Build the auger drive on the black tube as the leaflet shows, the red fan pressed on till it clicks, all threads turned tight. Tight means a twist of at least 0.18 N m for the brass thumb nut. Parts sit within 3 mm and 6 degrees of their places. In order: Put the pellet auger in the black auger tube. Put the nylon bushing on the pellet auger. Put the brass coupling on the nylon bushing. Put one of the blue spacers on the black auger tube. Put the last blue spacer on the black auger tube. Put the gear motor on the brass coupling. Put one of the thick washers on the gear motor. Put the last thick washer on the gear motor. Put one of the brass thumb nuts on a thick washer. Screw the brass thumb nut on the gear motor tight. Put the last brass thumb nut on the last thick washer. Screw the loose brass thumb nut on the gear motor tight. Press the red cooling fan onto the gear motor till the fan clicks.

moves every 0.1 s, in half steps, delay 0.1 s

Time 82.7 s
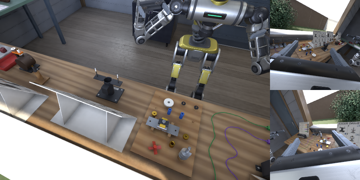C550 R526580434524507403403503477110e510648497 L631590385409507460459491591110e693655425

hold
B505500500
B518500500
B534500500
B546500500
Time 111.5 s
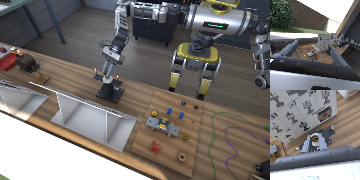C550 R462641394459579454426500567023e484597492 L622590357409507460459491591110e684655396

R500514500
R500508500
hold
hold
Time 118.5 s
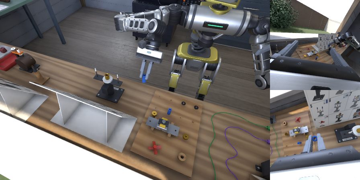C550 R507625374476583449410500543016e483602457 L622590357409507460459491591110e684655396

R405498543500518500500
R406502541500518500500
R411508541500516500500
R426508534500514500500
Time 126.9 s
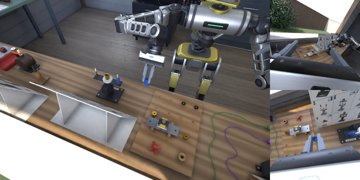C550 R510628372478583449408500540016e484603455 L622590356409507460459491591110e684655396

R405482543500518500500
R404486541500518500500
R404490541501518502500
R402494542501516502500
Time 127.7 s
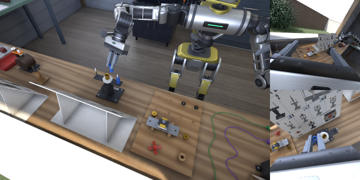C550 R467624391466584457422500563016e482598482 L622590357409507460459491591110e684655396

R408508540501516502500
R423510534501514502500
R446510525500510500500
R471506514498506501500
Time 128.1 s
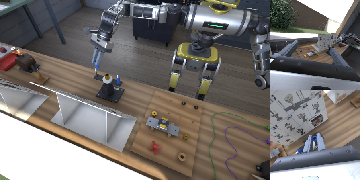C550 R449626399461584462430500571016e483597489 L622590357409507460459491591110e684655396

R489502505
hold
hold
R502506499
R502512499502498499500
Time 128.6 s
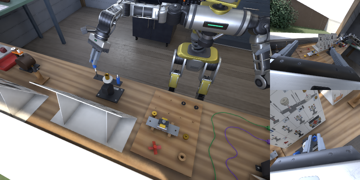C550 R447626400460583462431500573016e484597490 L622590356409507460459491591110e684655396

R500516500
R500516500
R500522500
R502532499
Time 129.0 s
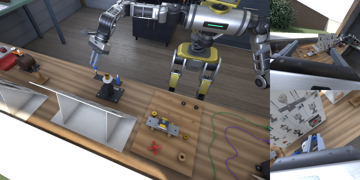C550 R447629400460584462431500572016e484597490 L622590356409507460459491591110e684655396

R502544499
R500550500
R500546500
R502532499
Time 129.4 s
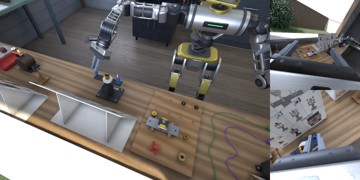C550 R447638400461584462431500572016e484597491 L622590357409507460459491591110e684655396

R502520499
R502514499
R502508499
hold
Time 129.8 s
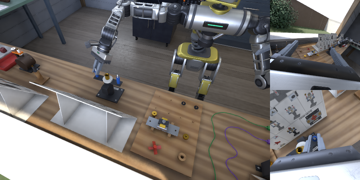C550 R447644400460584462431500572016e484597491 L622590357409507460459491591110e684655396

hold
R502500499500500500514
hold
R500500500
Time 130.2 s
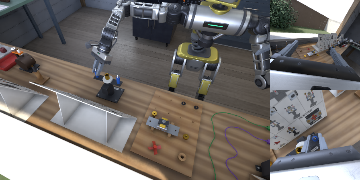C550 R447644400460584462431500572030e484597491 L622590357409507460459491591110e684655396

hold
R498490501
R500474500
R500452500
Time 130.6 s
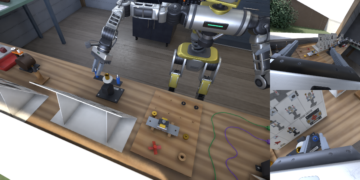C550 R447643400460584462431500572030e484597491 L622590357409507460459491591110e684655396

R500432500
R518430487500498500540
R548446464500492500540
R571468445498490501531
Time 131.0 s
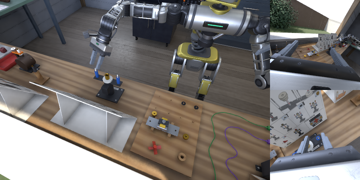C550 R450629398461584461430500571057e484597490 L622590357409507460459491591110e684655396

R584490438498490501500e492508449
R589506435500490500500e494506445 Le500500500
R589514435500488500500
R589516435498488501500
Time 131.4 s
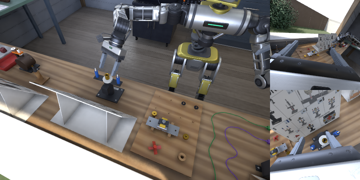C550 R468627384464583458424500565072e482599479 L622590357409507460459491591110e684655397

R589522435498490501500
R587524436500490500500
R587524436499488498500
R588526438497488500500
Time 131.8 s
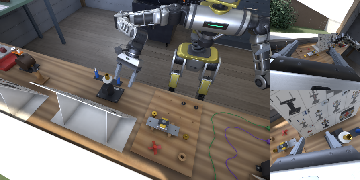C550 R488632370467583455419500559072e482603463 L622590356409507460459491591110e684655396

R587528439498488501500
R585530437498490501500
R585534437500490500500e532514425
R585536440500488500500
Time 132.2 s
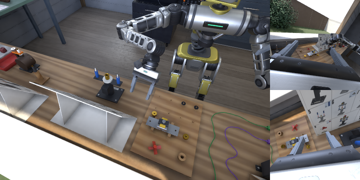C550 R507638356470582451414500552072e487607446 L622590357409507460459491591110e684655396

R583536441497488500500
R582542442497488500500
R577546443498490501500
R564542453498492501500
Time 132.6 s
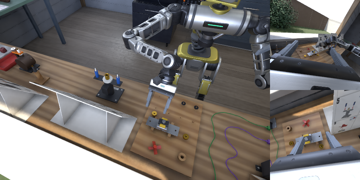C550 R525647343475582448410500544072e496611431 L622590357409507460459491591110e684655396

R546530468500492500500
R524518485
R508508494
hold
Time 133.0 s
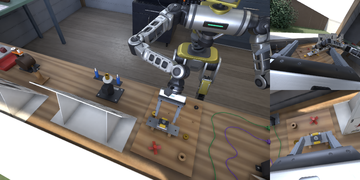C550 R534653336476582447408499540072e503615423 L622590357409507460459491591110e684655396

hold
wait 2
R499514498497500500500
R498530497497498500500
R499544498
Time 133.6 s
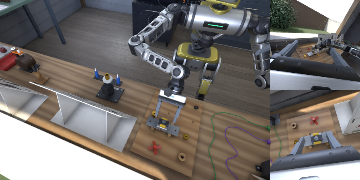C550 R534654336477581447408500540072e503616423 L622590357409507460459491591110e684655396

R500552500
R501544502
R500528500
R500514500
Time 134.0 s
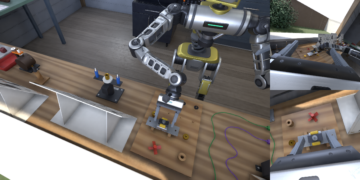C550 R534664336477581446408500539072e504620424 L622590356409507460459491591110e684655396

hold
hold
R500498500500500500460
R500498500500500500460
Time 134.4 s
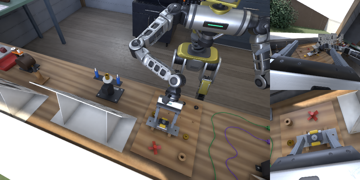C550 R534666336477581446408500539072e504621424 L622590357409507460459491591110e684655396

R500500500500500500460
R500500500498500501490
R500496500500500500490
R499484498500500500490
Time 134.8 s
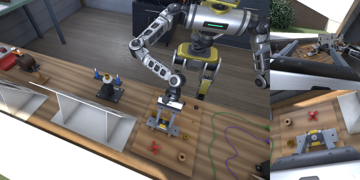C550 R534666336477581446408500539052e504621425 L622590357409507460459491591110e684655396

R499466498
R500446500
R498430504
R490412510e484458502
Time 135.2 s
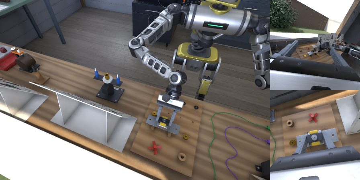C550 R533660336477581446408500539052e503619424 L622590356409507460459491591110e684655396

R479402518e477452509
R462404530e469454522
R451412541
R438424551
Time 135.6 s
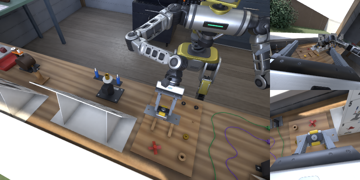C550 R529641340477581446408500539052e498609427 L622590356409507460459491591110e684655396

R430436556500498500500
R423448561
R420456564
R419464565
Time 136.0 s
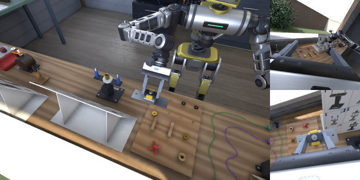C550 R514627352478581446408500538052e489604440 L622590356409507460459491591110e684655396

R417468566
R417474569
R417480569
R417484569
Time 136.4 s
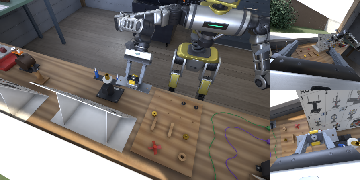C550 R496621367478581446408501538052e483601460 L622590356409507460459491591110e684655396

R417486569501498502500
R417492569
R417496569
R420508566
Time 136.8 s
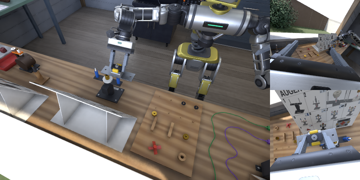C550 R477619382478582446407500537052e482598479 L622590356409507460459491591110e684655396

R429518559
R457528536
R487532512
R501520502
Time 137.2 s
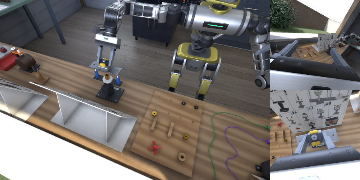C550 R462623394478581446407500537052e484596493 L622590357409507460459491591110e684655396

hold
R501496502
hold
hold
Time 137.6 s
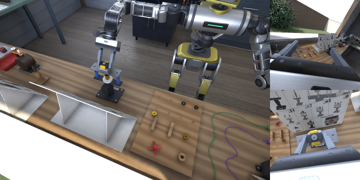C550 R462626394478582446407500537052e485595494 L622590356409507460459491591110e684655396

hold
hold
R501494502
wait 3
R501504502497500500500
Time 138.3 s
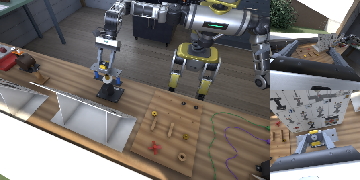C550 R462626394478582446407500538052e485596494 L622590356409507460459491591110e684655396

R502512503
R502514503
R503512500
R502514499
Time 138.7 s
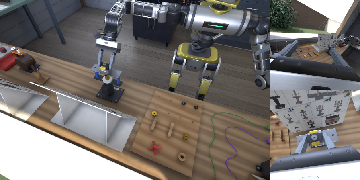C550 R463628394478581446407501538052e485595495 L622590356409507460459491591110e684655396

R500514500
R501512502
R501510502
R501504502
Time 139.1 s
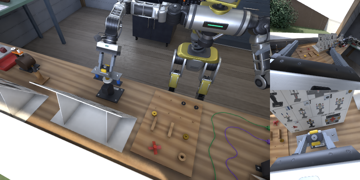C550 R463632394479581446407501538052e485595495 L622590356409507460459491591110e684655396

hold
hold
R500500500500500500512
hold
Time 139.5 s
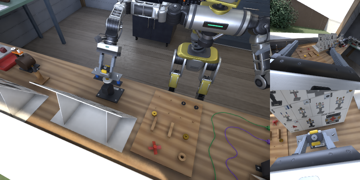C550 R463633394478581446407500537052e485595496 L622590356409507460459491591110e684655396

hold
hold
R501500502
R501484502
R500466500
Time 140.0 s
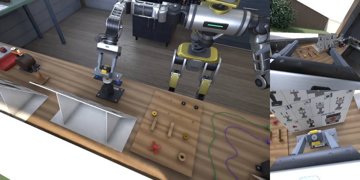C550 R463633394478581446407500538064e485595496 L622590357409507460459491591110e684655396

R502450499500498500500
R509442498500498500480
R543454498500494500500
R581476495501488502500
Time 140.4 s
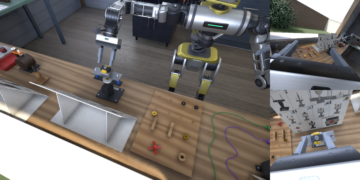C550 R465621394479581445407500536044e485595494 L622590357409507460459491591110e684655396

R601496493503486500500
R607512491502486499500
R607522486502486499500
R609526482502484499500
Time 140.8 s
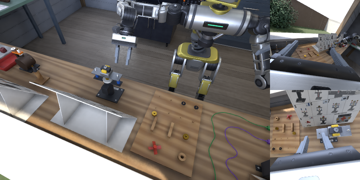C550 R487622392484581444404500526044e484595493 L622590357409507460459491591110e684655396

R607528481502484499500
R606530479502484499500e491512447 Le500500500
R604532476502486499500
R603532474500486500500
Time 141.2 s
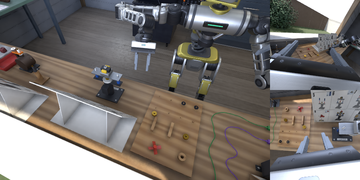C550 R511628388491582444401500515044e482598483 L622590357409507460459491591110e684655396

R603538474502484499500
R601538473502484499500
R599540469502486499500
R598542468500486500500
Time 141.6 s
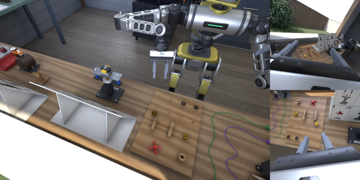C550 R533636382498583444400500503044e482604464 L622590357409507460459491591110e684655396

R598544468500484500500e531534408
R595546467502484499500e539530412
R592548467502486499500e546532417
R592552467500486500500
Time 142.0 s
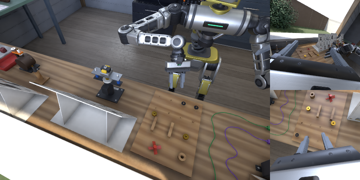C550 R555646374504583445400500492044e489611442 L622590357409507460459491591110e684655396

R591556468500486500500
R587558470502484499500
R581562472502484499500
R575562474500486500500
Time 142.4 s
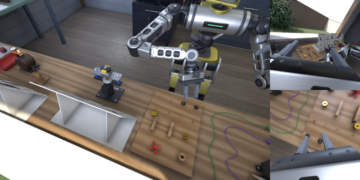C550 R575659367510584447402500481044e502620427 L622590356409507460459491591110e684655396

R556550481500490500500
R533534491500494500500
R515516497499496498500
hold
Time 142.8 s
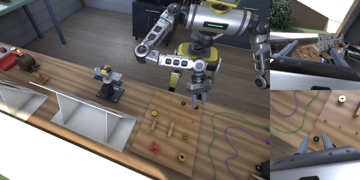C550 R585669364514584448403500474044e511627421 L622590356409507460459491591110e684655396

hold
hold
R496514501
R494528502e499506506
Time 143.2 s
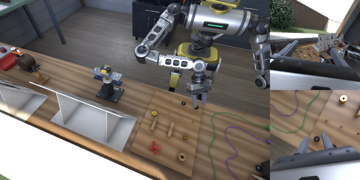C550 R585669364515584447403500474044e511627421 L622590357409507460459491591110e684655396

R496530501
R498524501
R500516500
hold
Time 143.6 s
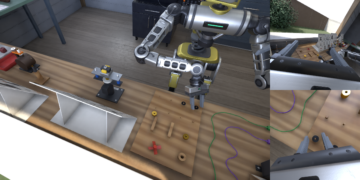C550 R585675364515584447403500474044e511629422 L622590357409507460459491591110e684655396

hold
R501500502501500502460
R500500500501500502460
R500500500500500500465
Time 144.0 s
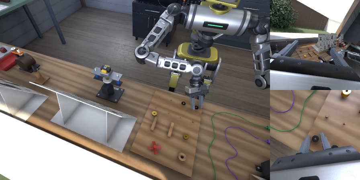C550 R585675364514584448403500474023e511629422 L622590357409507460459491591110e684655396

hold
R500496500
R500484500
R497468500500504500500
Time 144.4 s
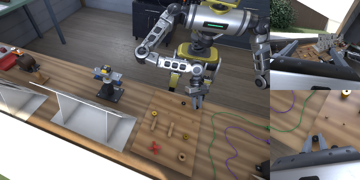C550 R585675364514584448403500474023e511629422 L622590357409507460459491591110e684655396

R493442500500510500500
R485420503500516500500
R471410504500520500500
R456410508500520500500e480454497
